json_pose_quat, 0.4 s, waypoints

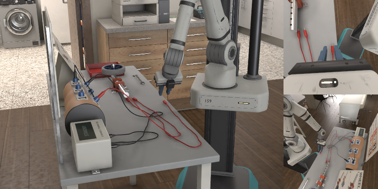R 250 -229 57, -48 -28 -83, -50 87 0, 24. Base. Camera 1863 97 624, -91 -24 -33, -25 97 -3
{"arm": {"position": [0.250, -0.229, 0.057], "rotation": [0.278, 0.245, -0.925, 0.076], "gripper": 0.024}, "base": [0.000, 0.000, 0.000]}

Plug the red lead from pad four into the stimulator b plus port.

{"arm": {"position": [0.247, -0.225, 0.014], "rotation": [0.284, 0.233, -0.927, 0.074]}, "base": [0.000, 0.000, -0.001]}
